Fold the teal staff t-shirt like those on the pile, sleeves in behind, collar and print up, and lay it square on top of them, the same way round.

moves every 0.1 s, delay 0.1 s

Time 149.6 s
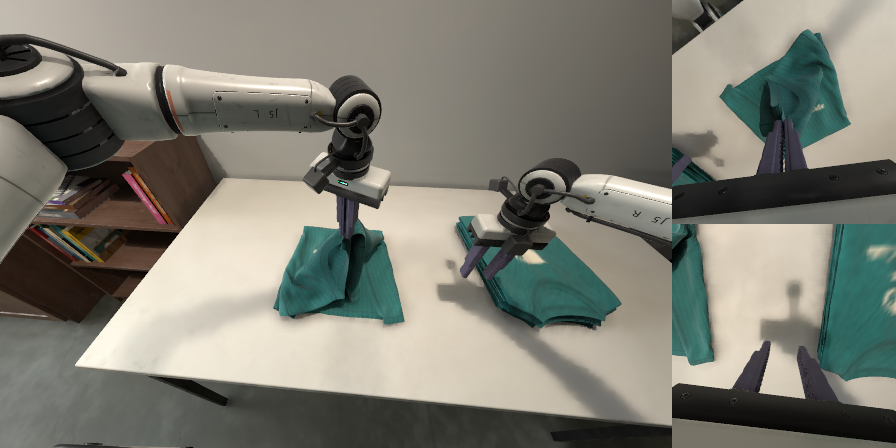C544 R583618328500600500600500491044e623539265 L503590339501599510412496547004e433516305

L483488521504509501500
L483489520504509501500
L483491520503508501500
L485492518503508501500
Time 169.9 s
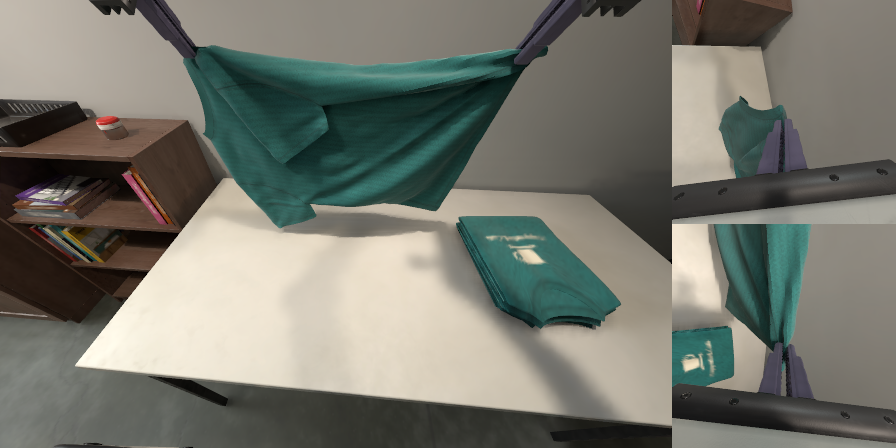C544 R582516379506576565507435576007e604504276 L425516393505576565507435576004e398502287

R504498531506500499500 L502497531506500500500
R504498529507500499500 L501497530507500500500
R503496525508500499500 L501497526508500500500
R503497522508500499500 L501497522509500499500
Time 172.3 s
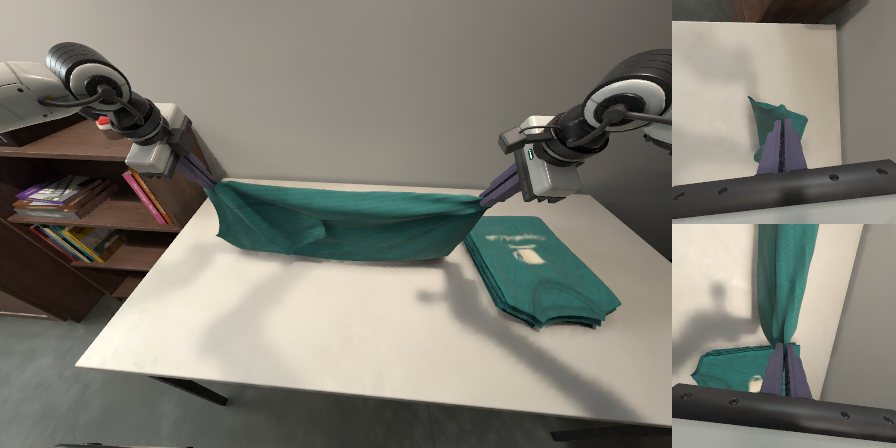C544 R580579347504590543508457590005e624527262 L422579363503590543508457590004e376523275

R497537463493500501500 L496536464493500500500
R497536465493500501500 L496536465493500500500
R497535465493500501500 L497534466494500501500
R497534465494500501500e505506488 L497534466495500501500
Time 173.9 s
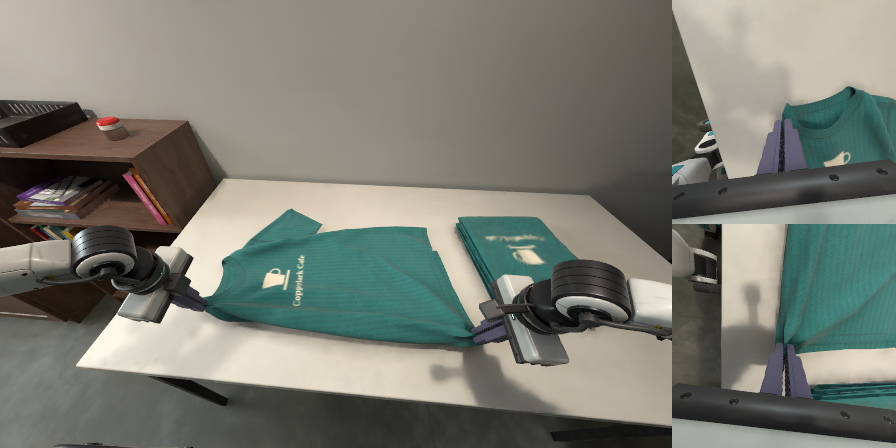C544 R575629295501599514509486599005e633541244 L417630312501598517509483598004e364538253

R499514485497500500500 L498514484497500500500
R499513486 L499512485497500500500
R499512486498500500500 L499512487497500500500
R499510487497500500500 L499511488
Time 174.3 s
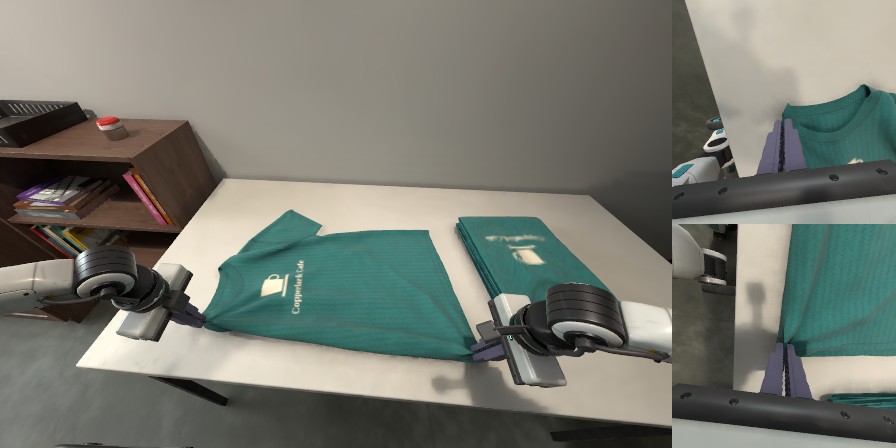C544 R575636289501599511509489599005e633543242 L417636306501599513509487599004e363539252

R499509489 L499510489498500500500
R499508491498500500500 L499508491498500500500
R500504494 L499505494
hold
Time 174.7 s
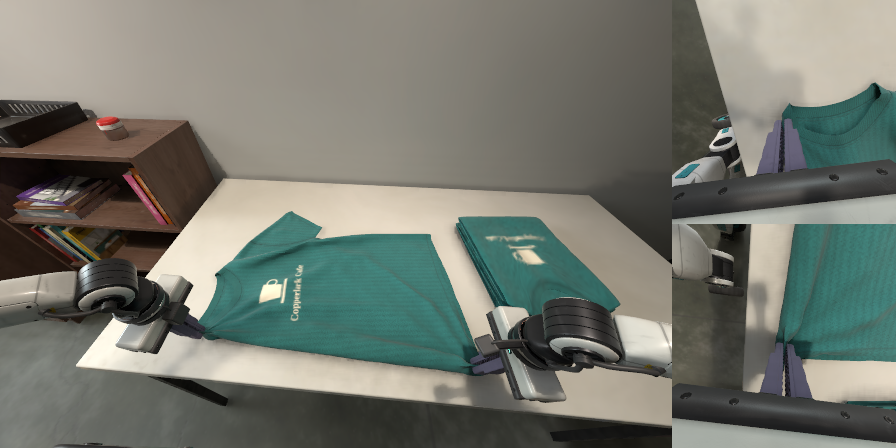C544 R574639284501600508509492599005e633544242 L416640301501599511509489599004e363540251

hold
R500500500499500500500
hold
hold
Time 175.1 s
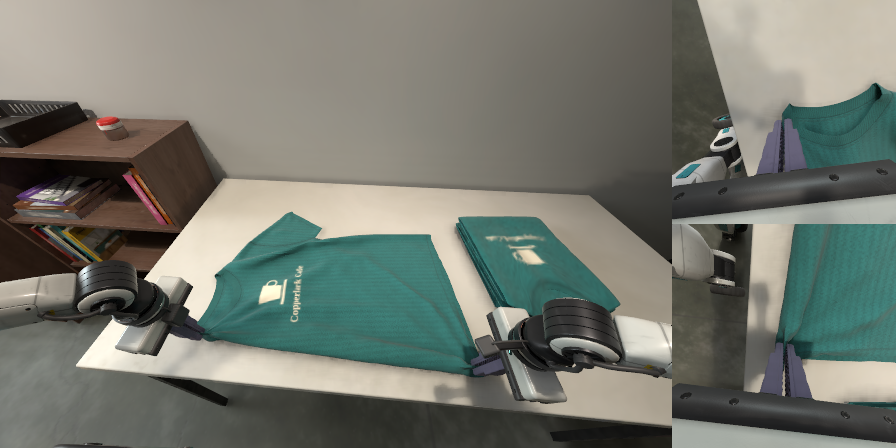C544 R574639284501600507509493599005e633544242 L416640301501599511509489599004e363540251

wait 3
R500500500500500500515 L500500500500500500514
R500500500500500500504 L500500500500500500505
R500500499500500500513 L500500500500500501513
hold
L500499500
hold
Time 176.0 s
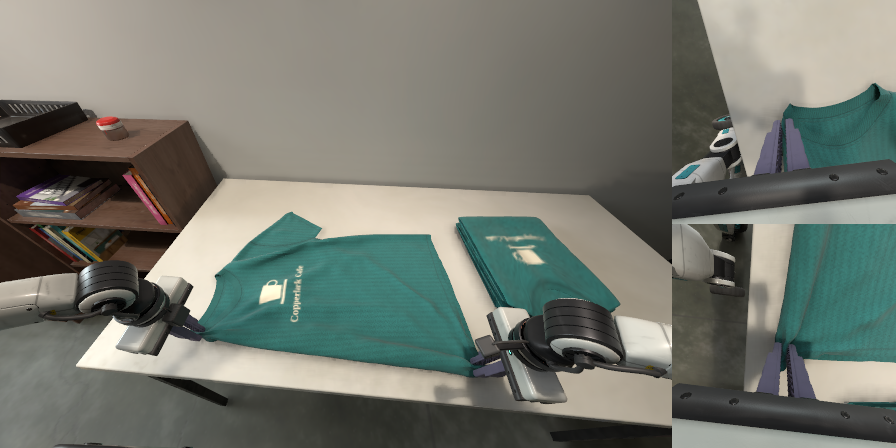C544 R574639284501600507509493599018e633544242 L416640301500599511509489599007e363540251

hold
L500500500
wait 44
R500500501500500500511 L500500500500500500510
R500499500 L500499499
R500498500499500500520 L500498499499500500519
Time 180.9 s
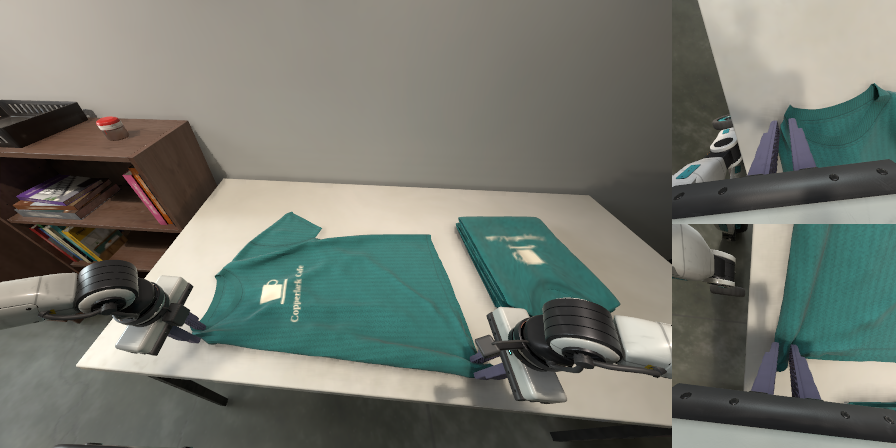C544 R574639284501600507509493599018e633544242 L416640301500599511509489599017e363540251

R500496499 L500496498498500500500
R500493498498500501526 L500494497498500500517
R500490498 L499491497498500500500
R500488499498499500500 L500488498498500500500
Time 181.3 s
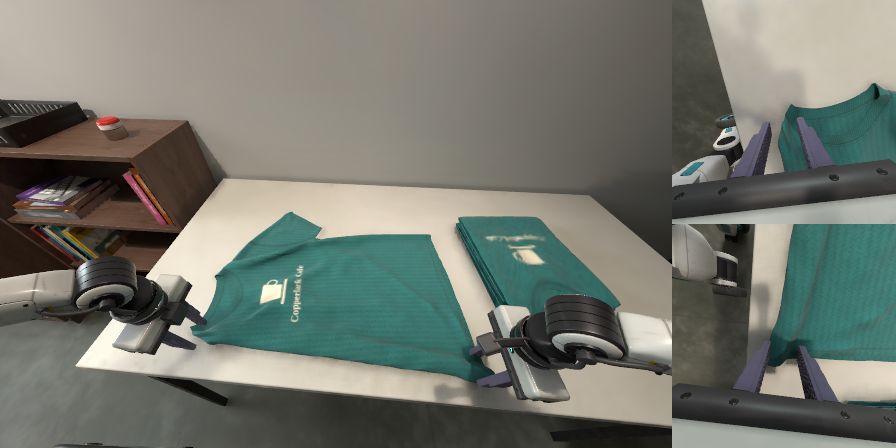C544 R574637283500600505509495599044e633544241 L416638300500600509509491599042e363539250

R500486503 L500485502498500500500
R500483508499500500500e499491506 L501483508498500500500
R500481513e498492508 L501482511e501496508
R500480516499500500500 L502480513498500500500
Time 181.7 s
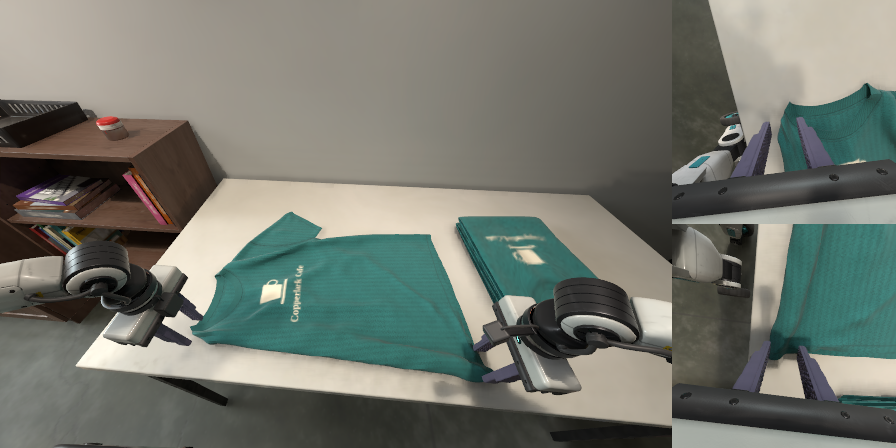C544 R574631285500600504508496600044e633541242 L416631301501600506509494599042e363538250

R500481516 L502480513
R499482515499500500500 L502483512
R499488510 L501488508499500501500
R500495504 L500495503
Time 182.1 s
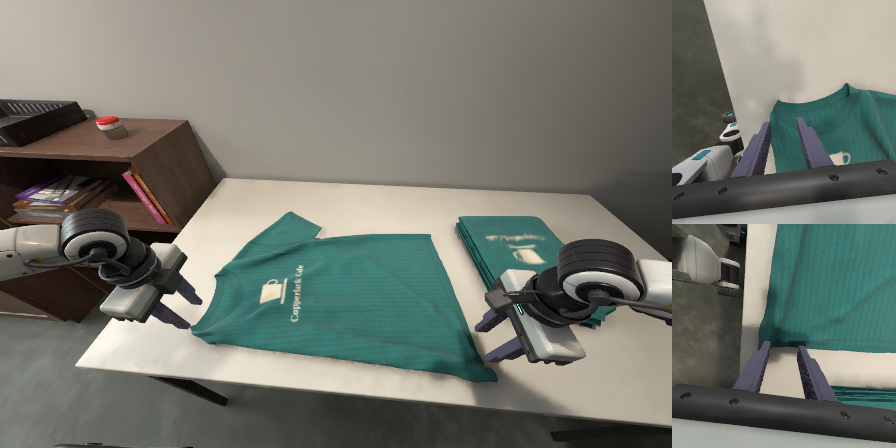C544 R574622292500600502508498600044e632538245 L417623306501600504509496600042e364536254

L500499501500500500500
hold
hold
hold
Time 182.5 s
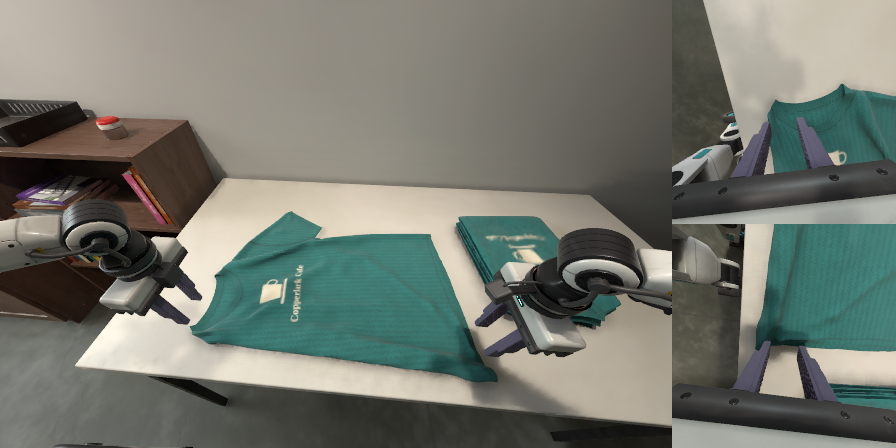C544 R574621293500600502508498600044e632538246 L417621307500600503509497600042e364536255

L500501500
hold
hold
R500500510 L501500507
R500500521 L502500515
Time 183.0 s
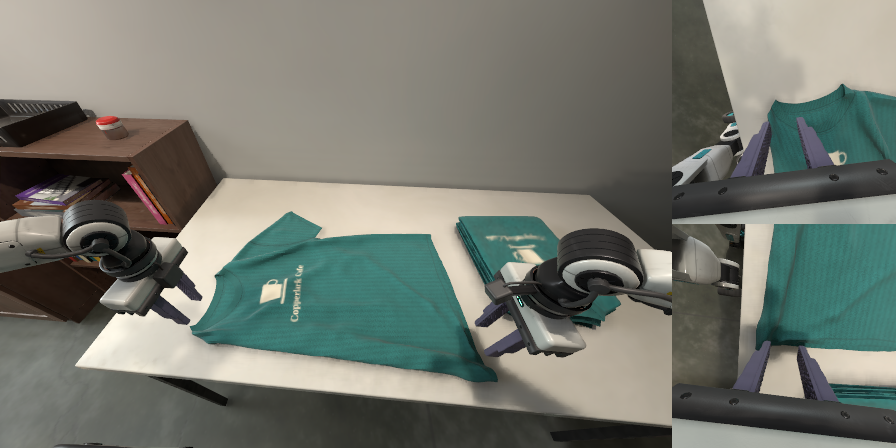C544 R574621293500600502508498600044e632538246 L417622307500600503509497600042e364536255

R500501527499499500500 L502501521
R500501529 L503501523
R499500530500499500500 L504500524500500500500
R500499532500498500500e489496523 L504499525e511495521
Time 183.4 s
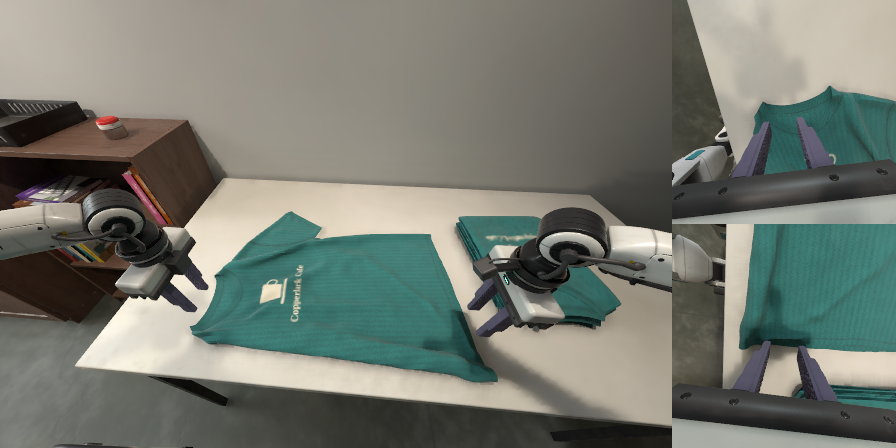C544 R574621303500600501508499600044e629538254 L418622316500600503509497600042e367535262

R500500534 L503500526500500500500e511493520
R500499536501499500500 L503500527e513496522
R499499536501499500500 L504500527500500500500
R499500536500498500500 L504500527500500500500
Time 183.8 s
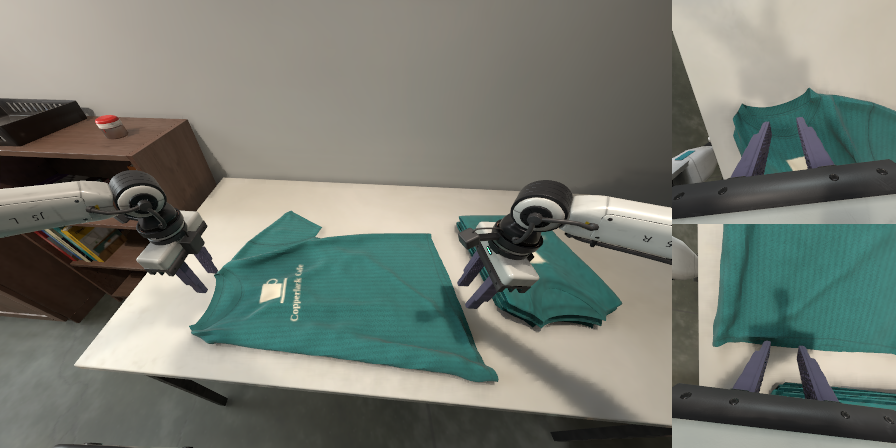C544 R574621318500600500505500600044e624537264 L419621327500600502509498600042e372533271

R499502536 L503501527
R499502537501498500500 L503502528500500500500
R499507537501498500500 L504507528
R499512537501498500500 L504511528500500500500
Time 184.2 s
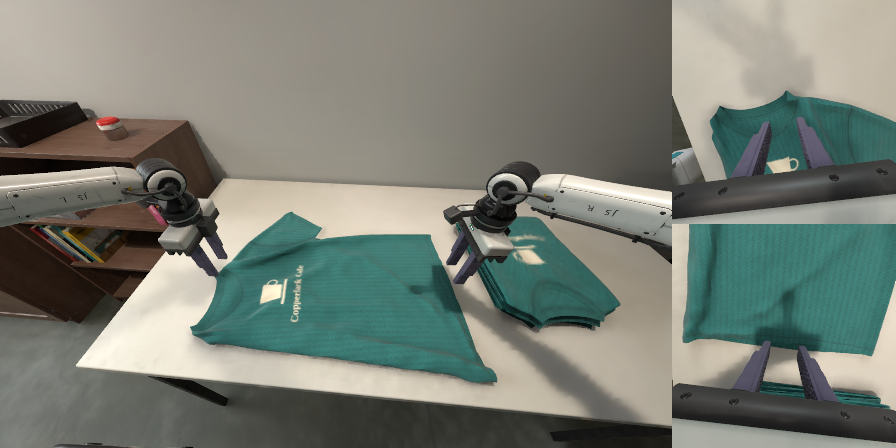C544 R573622334500600500503500600044e616538274 L421623339500600501509499600042e378534280

R499517535501498500500 L504515527
R499519532501498500500 L503518524500500500500
R499520524501498499500 L502519518
R500519517 L502518513500500501500
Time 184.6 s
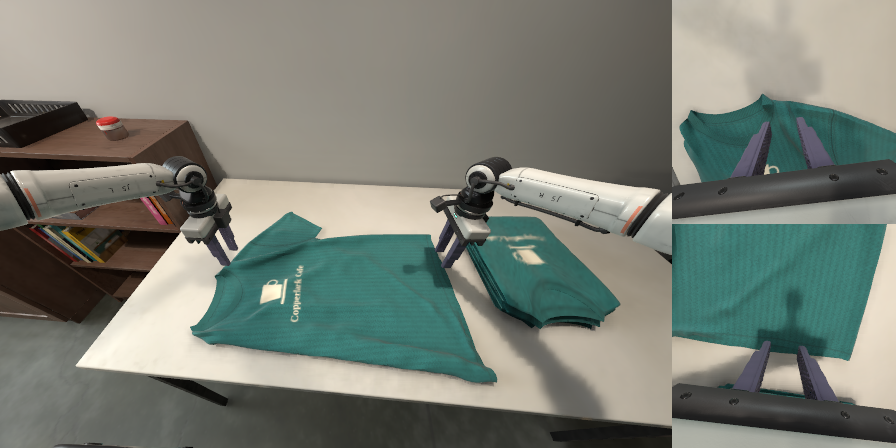C544 R573629350499600499500501600044e605543284 L422629351500600500509500600042e387538289

R501518511501499500500 L501517508
R501517507 L500516505
R500515504 L500515503
R500514502 L500514502
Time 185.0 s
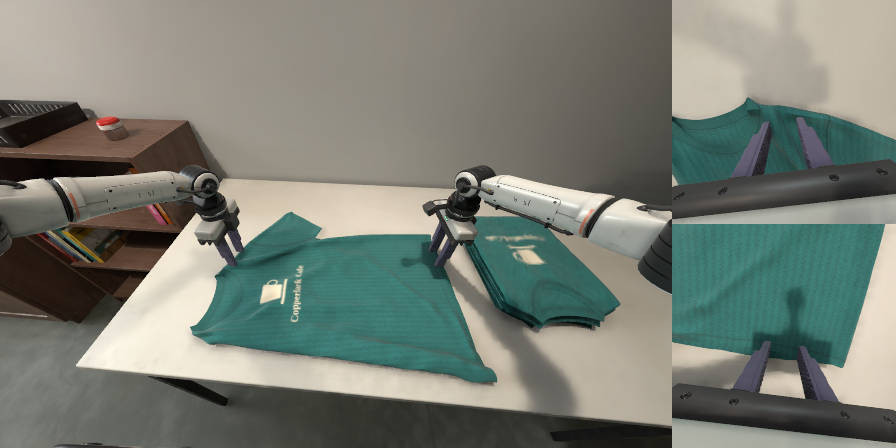C544 R573637355499600500498500600044e598548288 L423637355500600500509500600042e392542293

R500513501 L500513501
R501512501 L500512501
R501507500 L500507500
R500502500500500499497
